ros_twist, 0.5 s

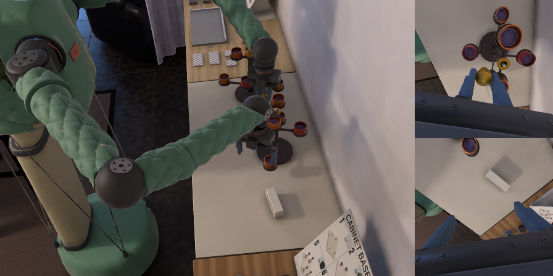R 764 -367 272, 0 0 -100, 85 -53 0, 110. L 826 -108 299, -1 0 -100, 91 -41 -1, 29. Base. Camera 634 -1354 1397, -2 70 -72, 100 -6 -8

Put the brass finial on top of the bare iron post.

right_twist: {linear: {x: 0.000, y: 0.000, z: 0.000}, angular: {x: 0.00, y: 0.00, z: 0.00}}
right_gripper: {position: 0.110}
left_twist: {linear: {x: 0.082, y: -0.013, z: -0.027}, angular: {x: 0.00, y: 0.00, z: 0.29}}
left_gripper: {position: 0.000}
cmd_vel: {linear: {x: 0.000, y: 0.000}, angular: {z: 0.000}}
